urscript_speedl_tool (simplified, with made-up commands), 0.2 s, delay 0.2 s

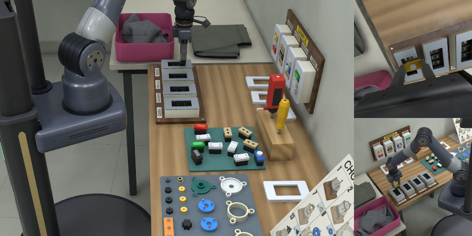R 40 841 1622, 0 100 -2, 7 -2 -100, 43. Base. Camera 943, 1 58 82, 100 -2 0

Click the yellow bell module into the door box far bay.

speedl(in_tool([0.002, -0.003, 0.020, 0.00, 0.00, 0.00]), a=5)
rq_move(179)
set_base([0.000, 0.000, 0.00])
